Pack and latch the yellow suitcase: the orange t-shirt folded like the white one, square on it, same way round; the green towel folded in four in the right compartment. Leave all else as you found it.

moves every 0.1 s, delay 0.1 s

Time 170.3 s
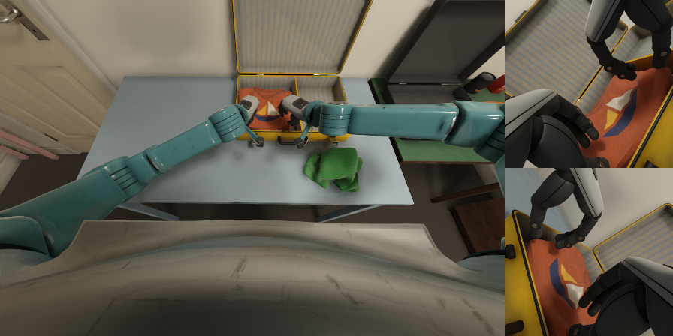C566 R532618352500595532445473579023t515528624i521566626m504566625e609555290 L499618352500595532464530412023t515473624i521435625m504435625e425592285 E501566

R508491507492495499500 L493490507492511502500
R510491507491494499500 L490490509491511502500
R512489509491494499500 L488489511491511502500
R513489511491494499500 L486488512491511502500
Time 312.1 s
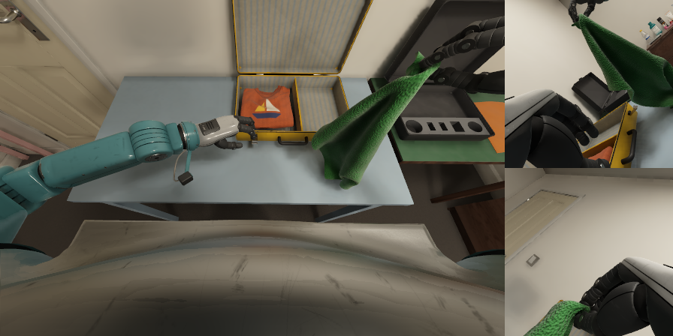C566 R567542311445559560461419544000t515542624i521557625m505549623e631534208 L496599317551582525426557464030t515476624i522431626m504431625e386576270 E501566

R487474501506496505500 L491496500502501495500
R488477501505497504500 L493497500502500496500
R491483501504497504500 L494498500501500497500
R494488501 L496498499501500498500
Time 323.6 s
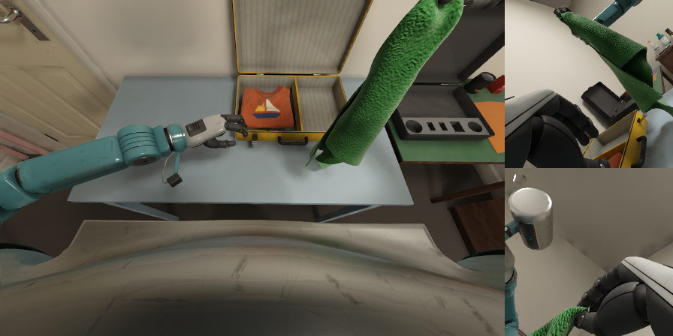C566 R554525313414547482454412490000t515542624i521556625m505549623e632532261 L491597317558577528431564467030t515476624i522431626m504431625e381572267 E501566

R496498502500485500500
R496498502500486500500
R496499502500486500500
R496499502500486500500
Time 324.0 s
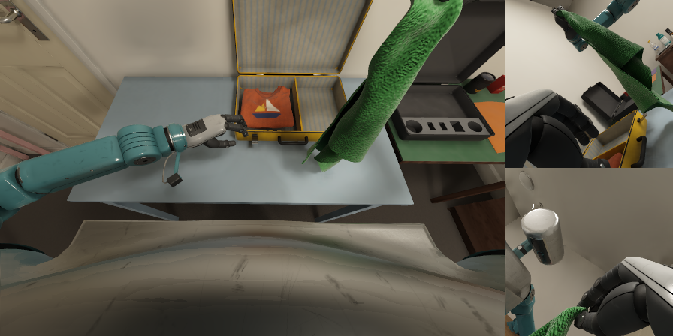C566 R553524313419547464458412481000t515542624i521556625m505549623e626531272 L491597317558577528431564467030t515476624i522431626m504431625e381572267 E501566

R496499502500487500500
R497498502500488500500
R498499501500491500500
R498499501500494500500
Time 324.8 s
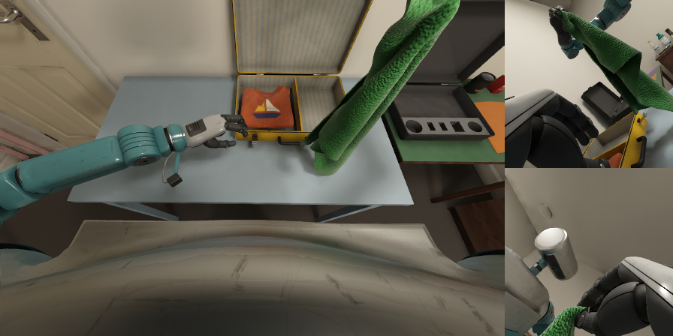C566 R552524313429547447463412472000t515542624i521556625m505549623e618530284 L491597317558577528431564467030t515476624i522431626m504431625e381572267 E501566

hold
hold
hold
hold
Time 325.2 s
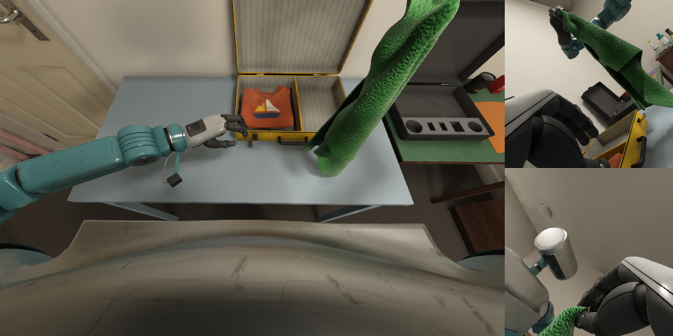C566 R552524313429547447463412472000t515542624i521556625m505549623e618530284 L491597317558577528431564467030t515476624i522431626m504431625e381572267 E501566

hold
hold
hold
hold
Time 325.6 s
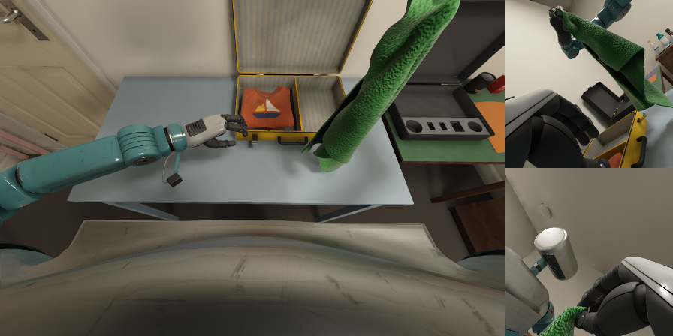C566 R552524313429547447463412472000t515542624i521556625m505549623e618530284 L491597317558577528431564467030t515476624i522431626m504431625e381572267 E501566

hold
hold
hold
hold
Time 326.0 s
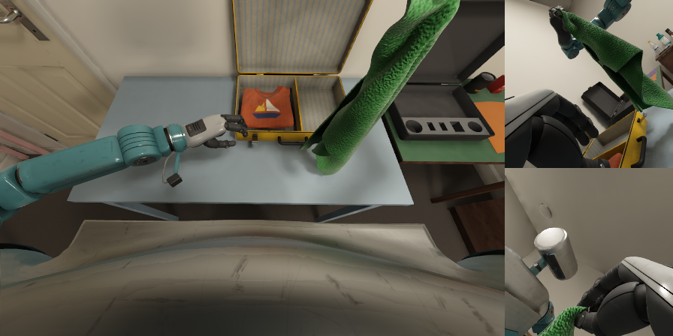C566 R552524313429547447463412472000t515542624i521556625m505549623e618530284 L491597317558577528431564467030t515476624i522431626m504431625e381572267 E501566

hold
hold
hold
hold
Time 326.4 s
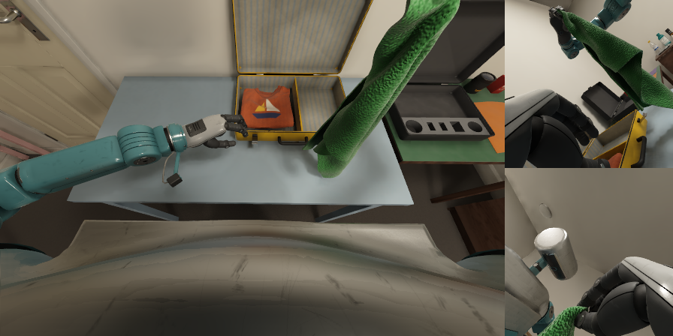C566 R552524313429547447463412472000t515542624i521556625m505549623e618530284 L491597317558577528431564467030t515476624i522431626m504431625e381572267 E501566

hold
hold
hold
hold
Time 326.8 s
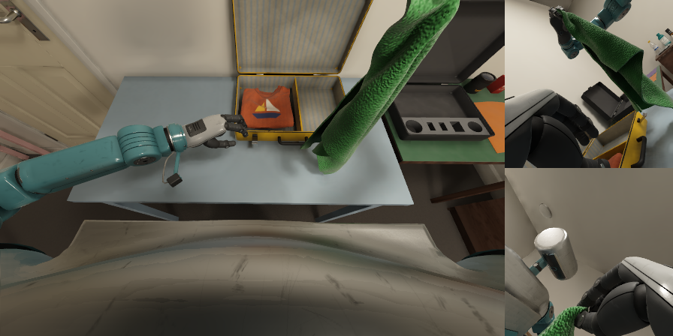C566 R552524313429547447463412472000t515542624i521556625m505549623e618530284 L491597317558577528431564467030t515476624i522431626m504431625e381572267 E501566

hold
hold
hold
hold
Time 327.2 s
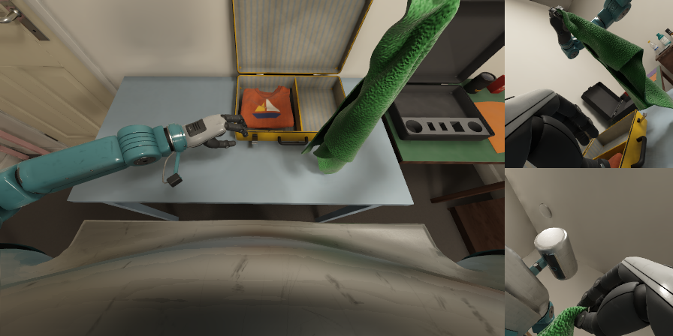C566 R552524313429547447463412472000t515542624i521556625m505549623e618530284 L491597317558577528431564467030t515476624i522431626m504431625e381572267 E501566

hold
hold
hold
hold
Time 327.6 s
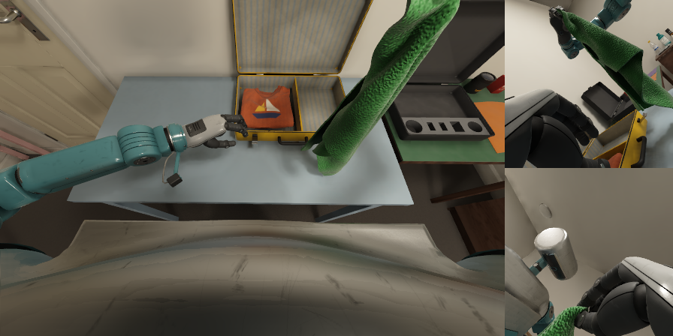C566 R552524313429547447463412472000t515542624i521556625m505549623e618530284 L491597317558577528431564467030t515476624i522431626m504431625e381572267 E501566

hold
hold
hold
hold
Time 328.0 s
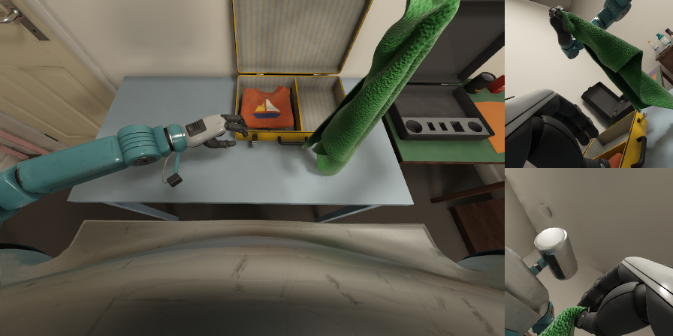C566 R552524313429547447463412472000t515542624i521556625m505549623e618530284 L491597317558577528431564467030t515476624i522431626m504431625e381572267 E501566

hold
hold
hold
hold
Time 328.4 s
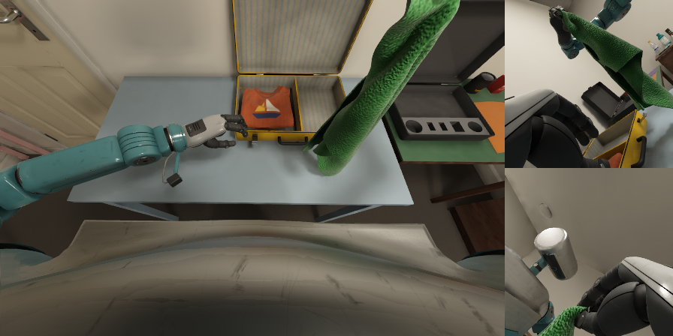C566 R552524313429547447463412472000t515542624i521556625m505549623e618530284 L491597317558577528431564467030t515476624i522431626m504431625e381572267 E501566

hold
hold
hold
hold
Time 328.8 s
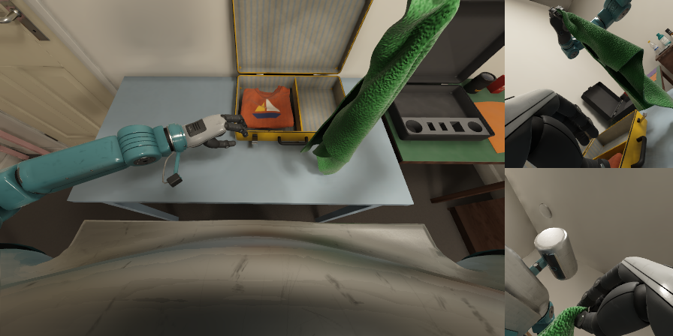C566 R552524313429547447463412472000t515542624i521556625m505549623e618530284 L491597317558577528431564467030t515476624i522431626m504431625e381572267 E501566

hold
hold
hold
hold
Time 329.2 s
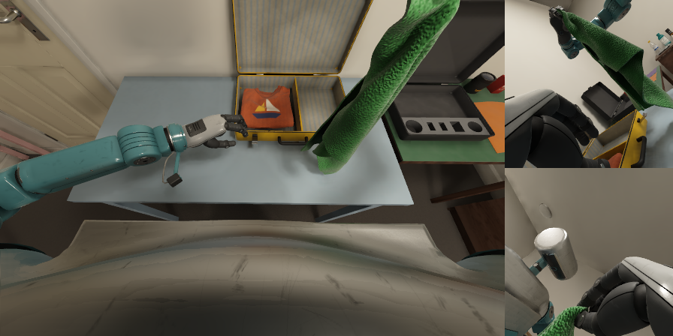C566 R552524313429547447463412472000t515542624i521556625m505549623e618530284 L491597317558577528431564467030t515476624i522431626m504431625e381572267 E501566

hold
hold
hold
hold
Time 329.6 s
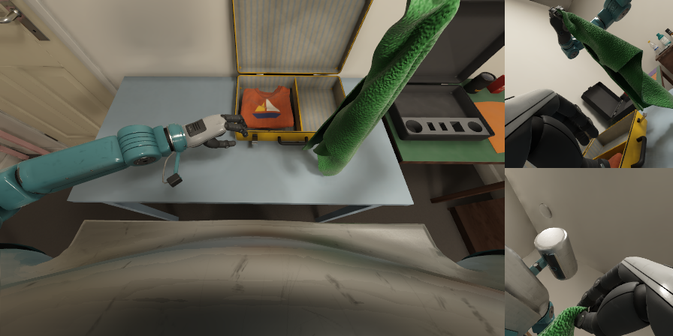C566 R552524313429547447463412472000t515542624i521556625m505549623e618530284 L491597317558577528431564467030t515476624i522431626m504431625e381572267 E501566

hold
hold
hold
hold
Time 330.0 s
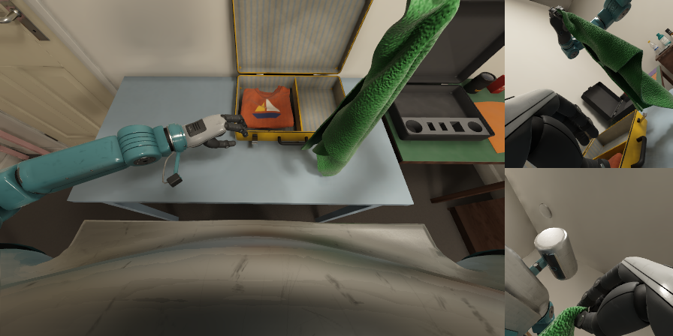C566 R552524313429547447463412472000t515542624i521556625m505549623e618530284 L491597317558577528431564467030t515476624i522431626m504431625e381572267 E501566

hold
hold
hold
L502500500498500499500t500501500i500498500m500499500
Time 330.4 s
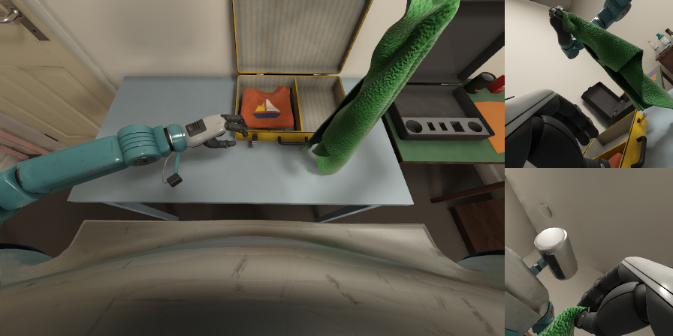C566 R552524313429547447463412472000t515542624i521556625m505549623e618530284 L491597317558577528431564467030t515476624i522431626m504431625e381572267 E501566

L504500500496498498500t500502500m500498500
L507501500494497497500
L509502500491496496500
L511502501489495496500
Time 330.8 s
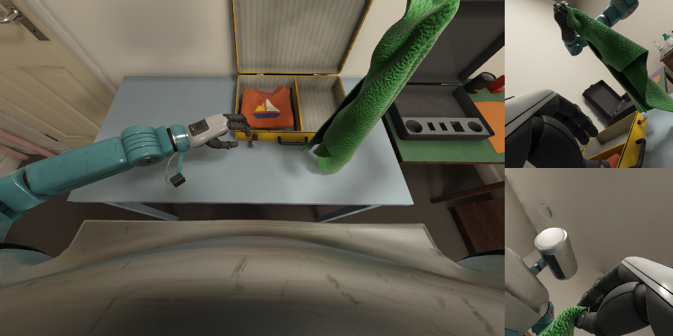C566 R552524313429547447463412472000t515542624i521556625m505549623e618530284 L493597317560576524434564461033t515477624i522429626m504429625e382574266 E501566

L513502501488494495500
L514501501488493495500
L514502500487493495500
L513502500487493495500
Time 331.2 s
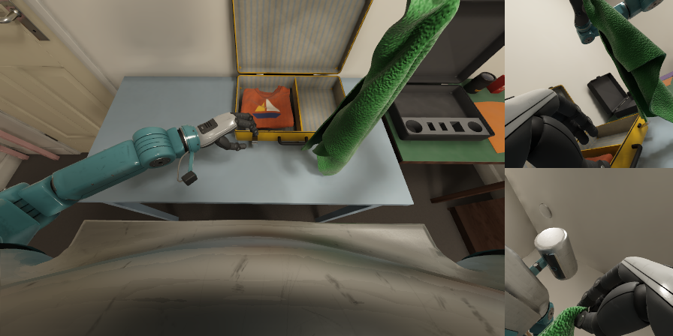C566 R552524313429547447463412472000t515542624i521556625m505549623e618530284 L499598317563576516442560445033t515477624i522429626m504429625e388583265 E501566

L513502501488493494500
L514502501488494494500
L514502501488494495500
L514502500487494495500
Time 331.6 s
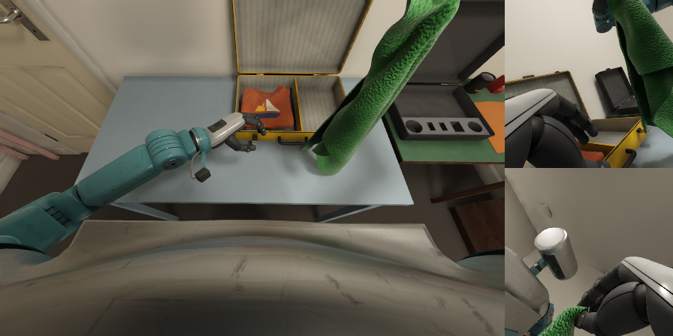C566 R552524313429547447463412472000t515542624i521556625m505549623e618530284 L505599317568573508452553429033t515477624i522429626m504429625e396591263 E501566

L513502500487493495500
L513503500487493495500
L514502501488493495500
L514502500488494495500
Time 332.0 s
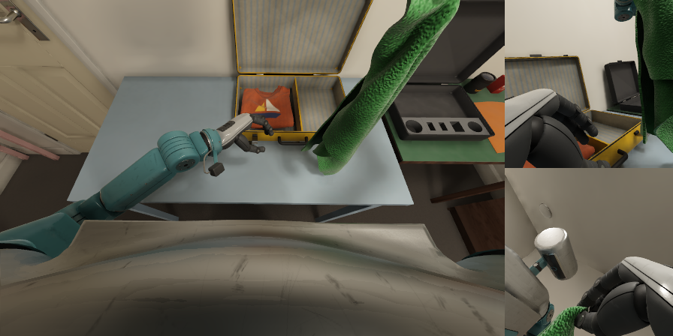C566 R552524313429547447463412472000t515542624i521556625m505549623e618530284 L510600316573569502463541416033t515477624i522429626m504429625e405598260 E501566

L514503500488494495500
L513503500488494495500
L513502500488494495500
L512502500488494495500
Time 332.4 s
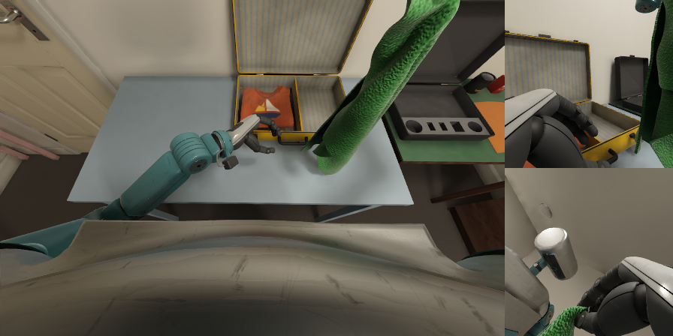C566 R552524313429547447463412472000t515542624i521556625m505549623e618530284 L516600316577563497473527408033t515477624i522429626m504429625e415604257 E501566

L511502500490495496500
L508502500493496497500
L505501500495497498500
L503500500
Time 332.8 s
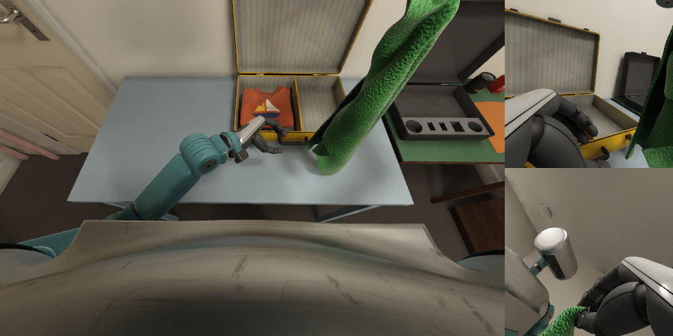C566 R552524313429547447463412472000t515542624i521556625m505549623e618530284 L520601316581558494481516403033t515477624i522429626m504429625e423607255 E501566

L501500500e499500502
hold
hold
hold
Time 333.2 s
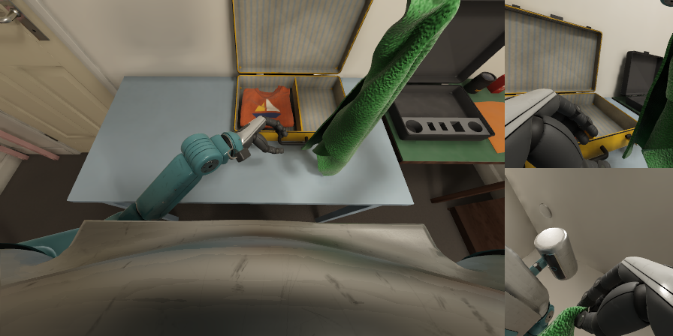C566 R552524313429547447463412472000t515542624i521556625m505549623e618530284 L521601316581558494482515403033t515477624i522429626m504429625e424607255 E501566

hold
hold
hold
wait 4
L502501500499498500500t500497500i500502500m500503500
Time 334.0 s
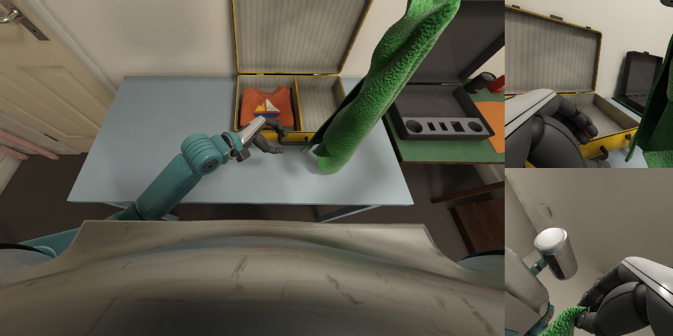C566 R552524313429547447463412472000t515542624i521556625m505549623e618530284 L521601316581558494482515403033t515477624i522429626m504429625e423607255 E501566

L505502500498497500500t500496499i499504499m500501499
L508503499497495500500t500498500i500502500m500502500e514504493
L511504499496493500500t500498500i500502500e517504493
L513504499495490500500t500494499i500504499m500502500e520504493
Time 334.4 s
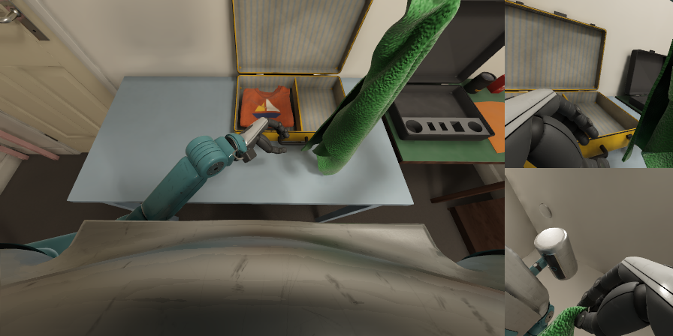C566 R552524313429547447463412472000t515542624i521556625m505549623e618530284 L523602316582558496487512402028t515474624i521432625m504431625e427608253 E501566

L514504499494489500500t500501500i500499500m500501500e521504494
L515505498494488500500t500502500i500498500e522503495
L516505499495489500500t500503501e521502497
L516505500496492500500e517501501
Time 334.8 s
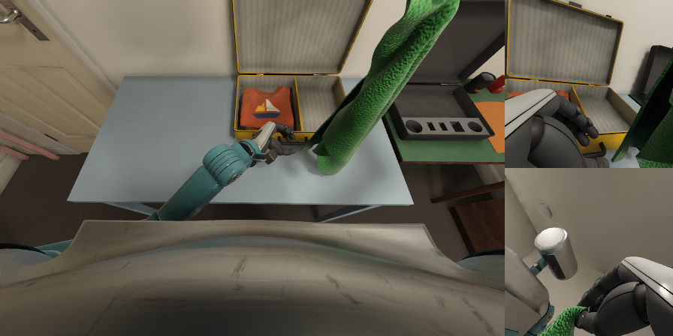C566 R552524313429547447463412472000t515542624i521556625m505549623e618530284 L529604316582557505503503400027t515474624i521432625m504432625e435610251 E501566

L515505500498495500500e515500502
L515505501499498500500
L515505501
L514504501
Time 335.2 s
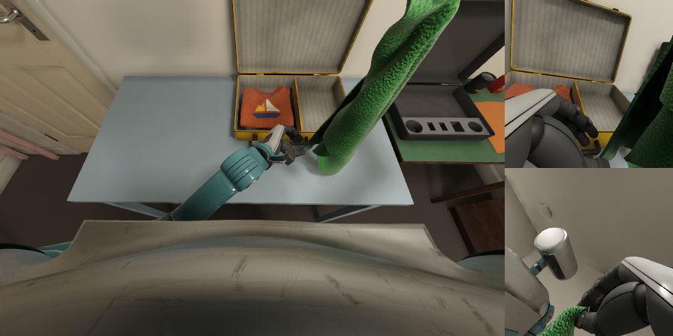C566 R552524313429547447463412472000t515542624i521556625m505549623e618530284 L536606316581557508509500400028t515475625i521432625m504432625e442610251 E501566

L512504501
L509503501
L506502501
hold
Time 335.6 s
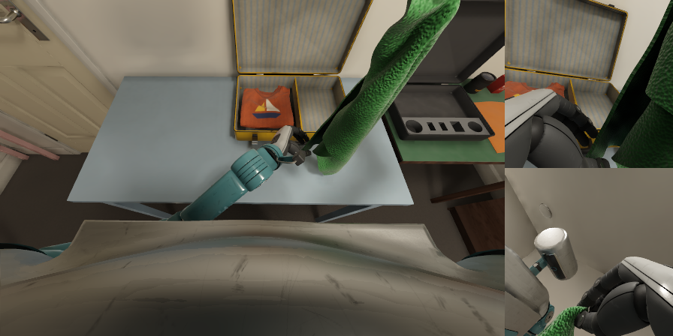C566 R552524313429547447463412472000t515542624i521556625m505549623e618530284 L540607317581558508509500400028t515475625i521432625m504432625e446609251 E501566

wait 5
L499500500
hold
hold
hold
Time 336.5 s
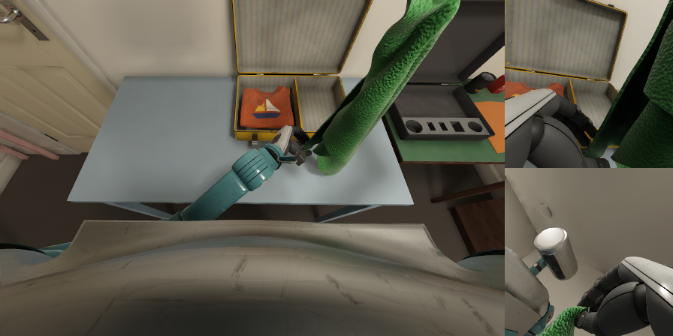C566 R552524313429547447463412472000t515542624i521556625m505549623e618530284 L540607317581558508509500400028t515475625i521432625m504432625e447609251 E501566

Lt500494500i500504500m500505500
hold
Lt500494500i500504500m500505500
Lt500495500i500504500m500505500
Lt500495500i500504500m500505500
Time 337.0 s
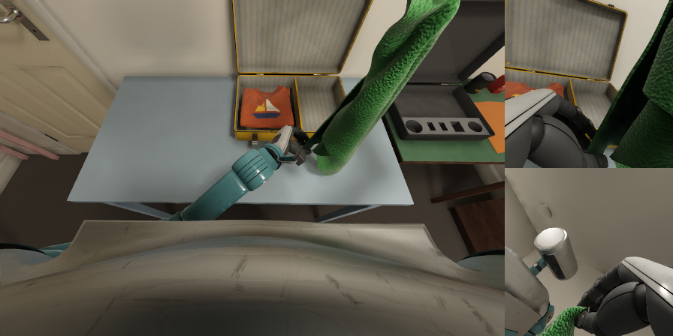C566 R552524313429547447463412472000t515542624i521556625m505549623e618530284 L540607317581558508509500400017t515468625i521436625m504437625e447609251 E501566

Lt500495500i500505500m500505500
Lt500495500i500505500m500505500
Lt500495500i500505500m500505500
Lt500495500i500505500m500505500
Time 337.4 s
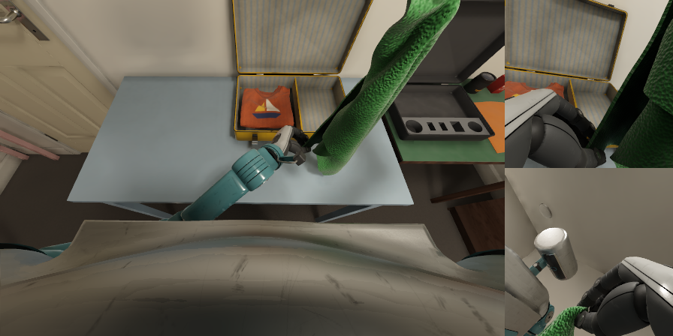C566 R552524313429547447463412472000t515542624i521556625m505549623e618530284 L540607317581558508509500400005t515462625i521442625m504444625e447609251 E501566

Lt500495500i500505500m500505500
Lt500493500i500506500m500505500
Lt500493499i500507499m500506500
Lt500497498i500509498m500506499
